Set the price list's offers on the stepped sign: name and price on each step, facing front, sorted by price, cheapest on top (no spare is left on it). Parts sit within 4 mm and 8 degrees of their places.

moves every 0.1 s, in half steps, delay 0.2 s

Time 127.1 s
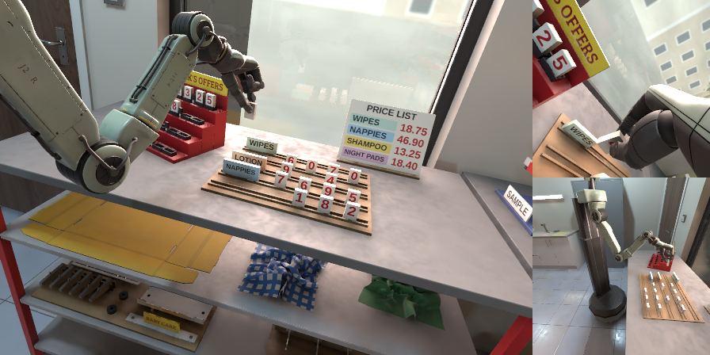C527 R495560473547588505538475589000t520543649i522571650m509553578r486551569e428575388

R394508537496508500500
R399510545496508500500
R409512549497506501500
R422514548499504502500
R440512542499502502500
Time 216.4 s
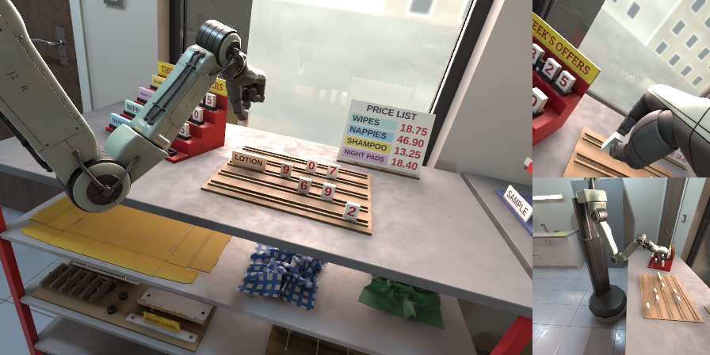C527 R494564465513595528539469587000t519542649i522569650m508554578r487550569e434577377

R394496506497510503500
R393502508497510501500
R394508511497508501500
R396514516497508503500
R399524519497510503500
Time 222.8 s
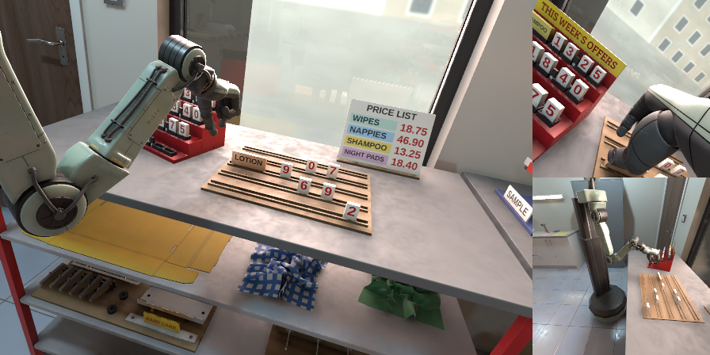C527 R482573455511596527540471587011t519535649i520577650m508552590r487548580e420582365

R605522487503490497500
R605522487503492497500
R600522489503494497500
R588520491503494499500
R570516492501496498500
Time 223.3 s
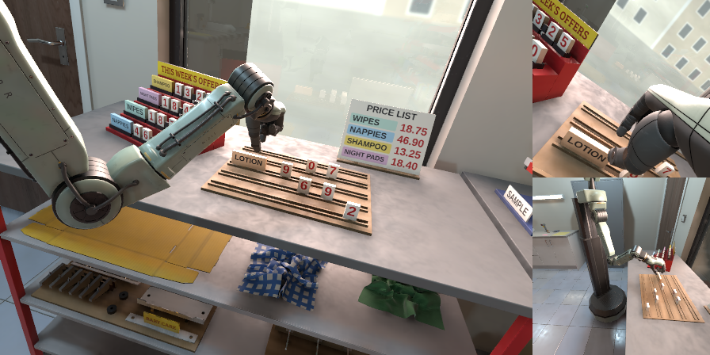C527 R508579452510595531531468589011t519535649i520577651m508552590r487548580e436578368

R550510494
R529506497501500498500
hold
hold
hold
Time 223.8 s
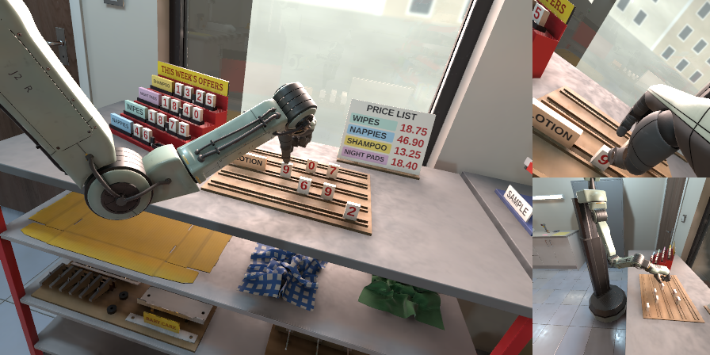C527 R528583449509594533527466590011t519535649i520577651m508552590r487548580e448573369

hold
hold
R502516501
R502532501
R499538502
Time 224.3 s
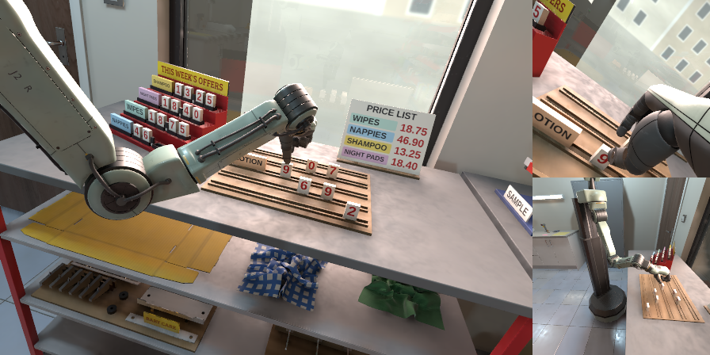C527 R528583449510594533527466590011t519535649i520577650m508552590r487548580e448573369

R497534501t500504500i500497500
R498524499t500507500i501493500
R500514500
Rt500506500i501493500
Ri501493500
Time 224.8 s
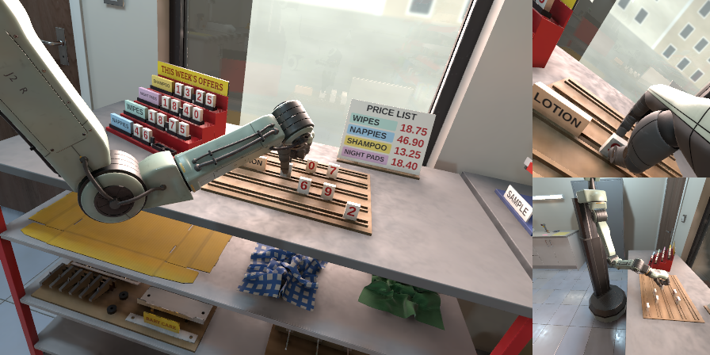C527 R528592450510594533527466590006t519538649i521574651m508552590r487548580e445575368

R500500500t500504499i500496499
Rt501508497i501493497m500500497r500501497
R500498500m500499496r500500496
R500482500m500500496
R497462501500502500500m500500496r500500497
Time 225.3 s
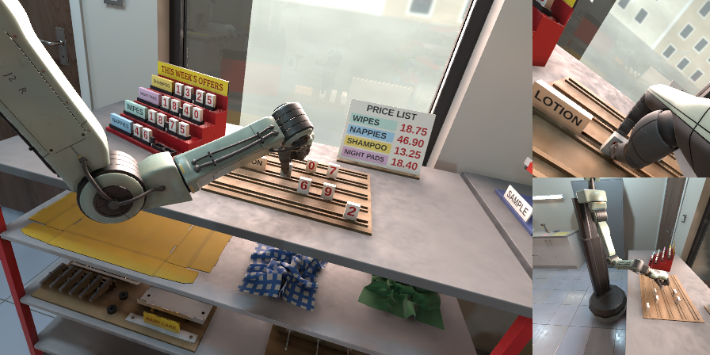C527 R529592450510594533527466590000t519541649i521569651m508552589r487549579e445575368

R487440501t500507498m500500496r500500497
R472426499497504501500
R450420501497508501500m500500496r500501497
R428424503497510501500
R409440506497510501500
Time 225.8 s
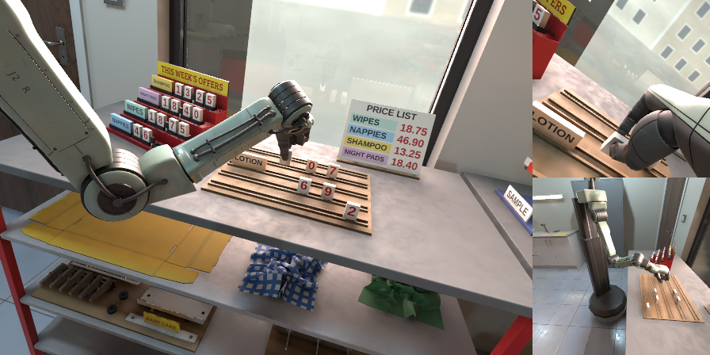C527 R525580450510594532529466590000t519542649i522569650m508552582r487549573e446574370

R399456509497510503500t502507498m500501498r500501498
R392474510497512503500
R390490511497512503500
R389502513497512503500
R390510516497512503500
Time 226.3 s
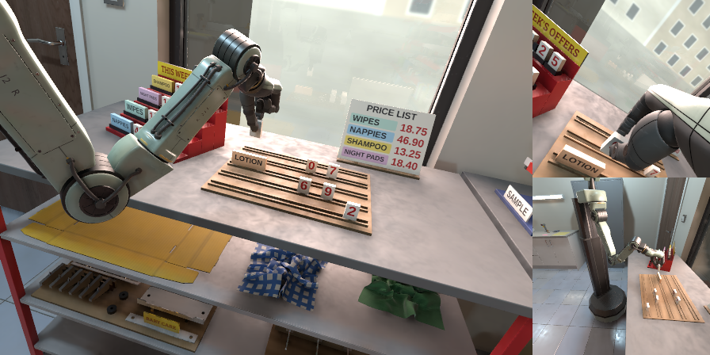C527 R501565451513595529539469587000t520542649i522569650m508553578r487550570e434578371

R392516516497512503500
R397520519497512501500
R402526523497510501500
R405528526497508503500
R408532529498508504500
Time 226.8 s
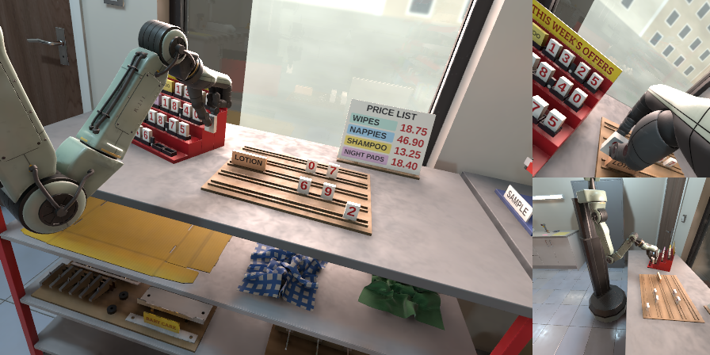C527 R471568456515596524550472582000t520542649i522569650m508553578r487550570e416583366

R411536533499508502500
R417536533497508501500
R424534532497506501500
R439528529499504502500
R457522521
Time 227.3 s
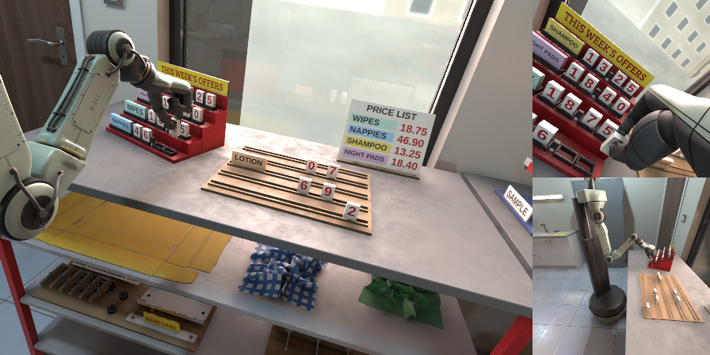C527 R446577464515597521557474578000t520542649i522569650m508553578r487550570e407584362

R475514514
hold
hold
hold
R502516501
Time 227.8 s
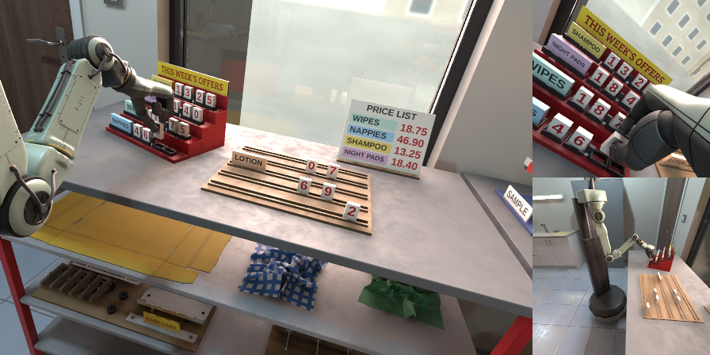C527 R436582469515597520559475577000t520542649i522569650m508553578r487550570e406584362

R502534501501498498500
R502534501
R500526500501498498500
R500520500
R500518500
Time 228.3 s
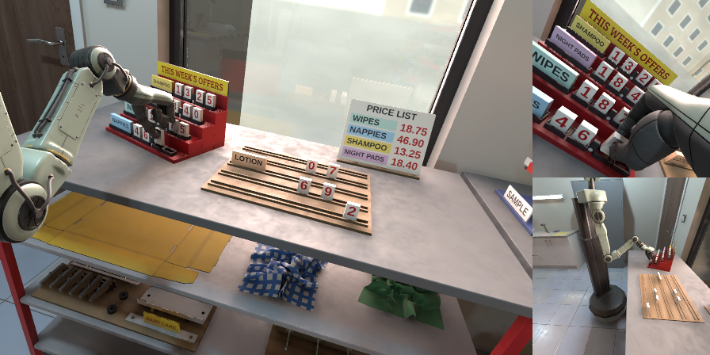C527 R436588469516597520558474577000t520542649i522569650m508553578r487550570e405584359

R500512500
hold
hold
Rt500505499i500496499
Rt500502500i500499500
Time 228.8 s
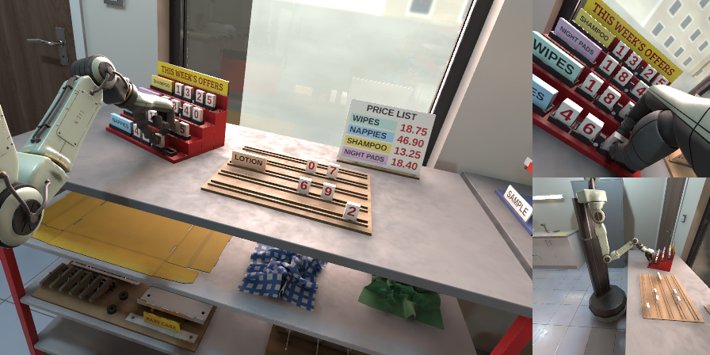C527 R436592470516597521557474578000t520542649i522569650m508553578r487550570e405585356

Rt500499500i500501500
hold
Rt500499500i500501500
Rt500499500i500501500
Rt500497500i499503500
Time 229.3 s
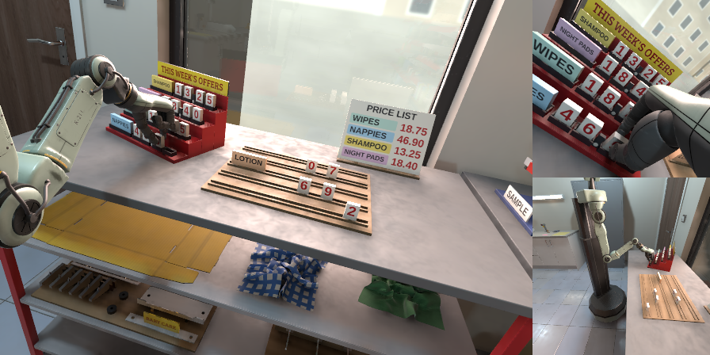C527 R436591470516597521557474578003t520540649i521570650m508553578r487550570e405585356

Rt500495500i499506500m500500502r500499503
Rt500497500m500498505r500499506
Rm500497506r500499507
Rm500498505r500499506
Rm500500503
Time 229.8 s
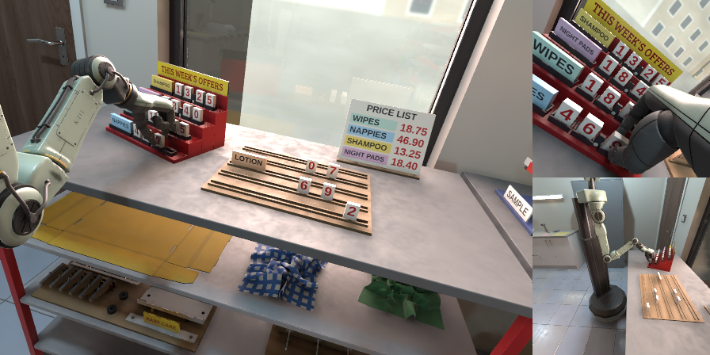C527 R436592470516597521557474578009t519536649i521575650m508553581r487549573e405585356

R500496500m500500503r500500502
R501482498r500500501
R502466496m500501502
R508448486
R520434478500496500500m500501502
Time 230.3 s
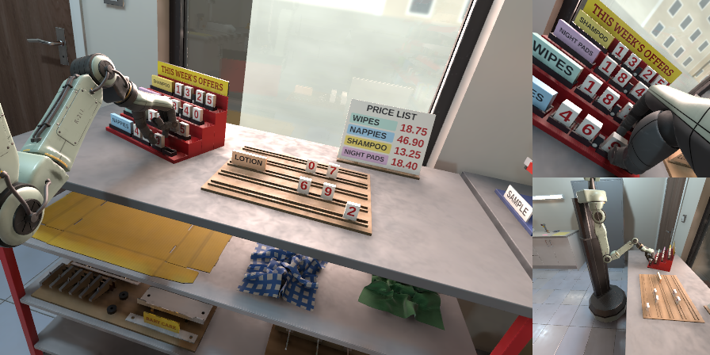C527 R436590469516596521557474578009t519536649i521577651m508550587r487549579e405585357

R539434468502494501500t500499500i500501500m499501502
R559440461502494501500
R577452465501494498500
R587466471501492498500
R593480480501492498500
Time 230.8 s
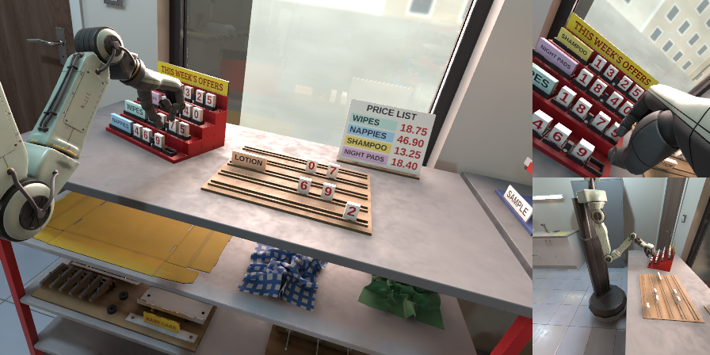C527 R444574462515596523554473579011t519535649i521578651m508552590r487549579e407584361

R595490485503492499500
R599500491503492499500
R604506495501492498500
R605510497501490498500
R606514500503490499500
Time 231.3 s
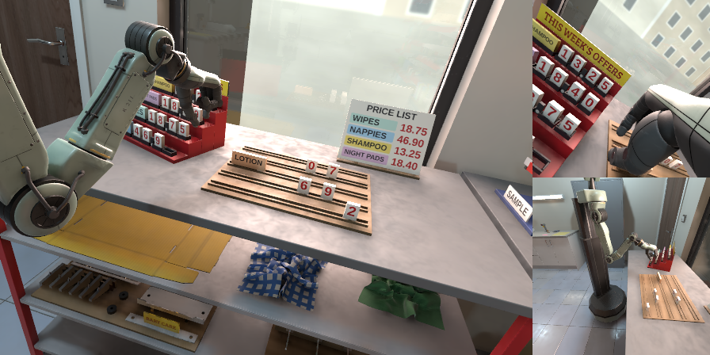C527 R470569457514596526547471583011t519535649i521578651m507552590r487549579e416583365

R604516504503492499500
R602518503503492499500
R602520505503490497500
R603522507503490497500
R602522509503492499500
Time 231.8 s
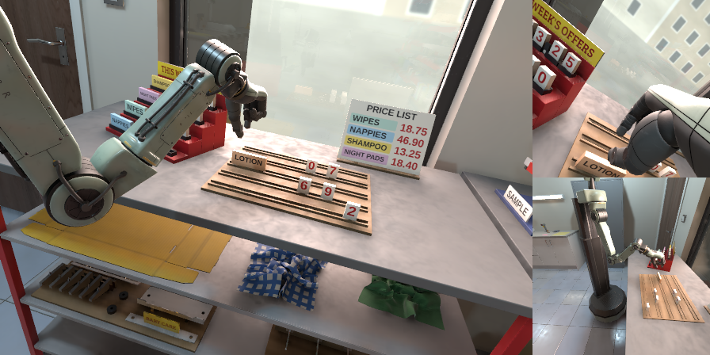C527 R496572457512595528540470587011t519535649i521578651m507552590r487549579e431579370

R602522509503492499500
R602522509503492497500
R599522510502494496500
R591520511501494498500
R580518511501496498500
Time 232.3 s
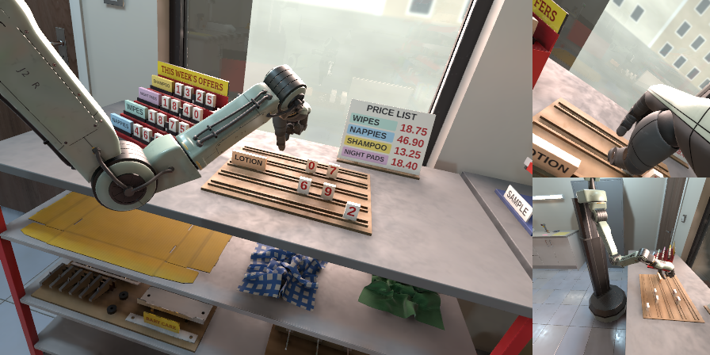C527 R527578459510594532530467589011t519535649i521578651m507552590r487549579e449571375

R562514508501498498500
R541510506
R520506504
hold
R499500502
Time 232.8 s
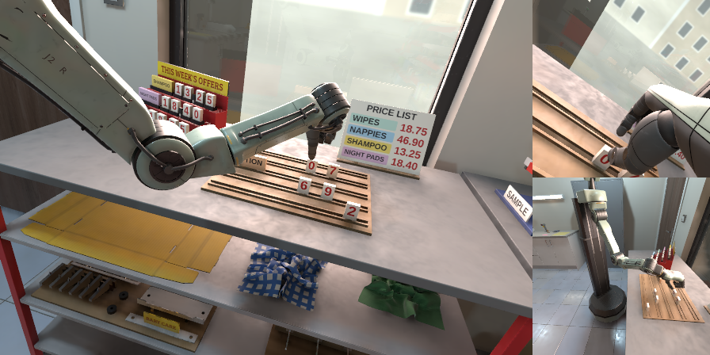C527 R547583460509594533527466590011t519535649i521578651m507552590r487549579e464561378

hold
hold
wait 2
R497500501
hold
hold
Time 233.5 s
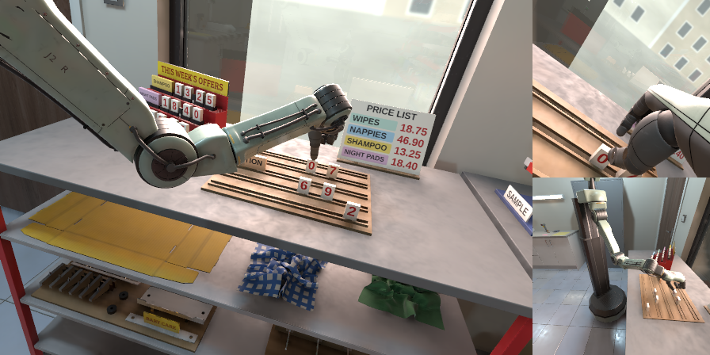C527 R548583461510594533527466590011t519535649i521578651m507552590r487549579e464561378

R500518500
R499534502
R499540502
R500534500t500503500i500496500
R500524500t500507500i500493500
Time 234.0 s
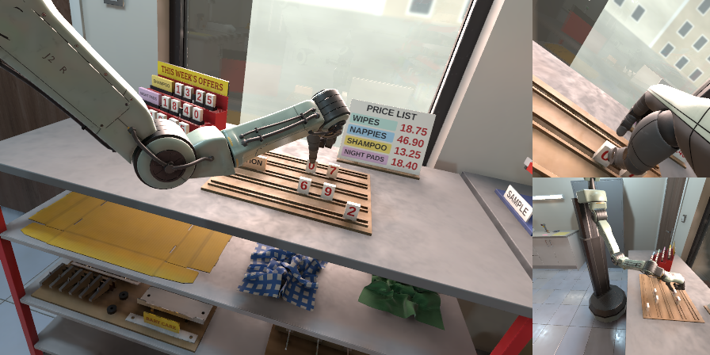C527 R548587461510594533527466590011t519535649i521578651m507552590r487549579e463561378

R500514500i501493500
R500506500t500506500i501493500
Ri501493500
Rt500503499i500496499
Rt501507497i501493497m501500497r500500497
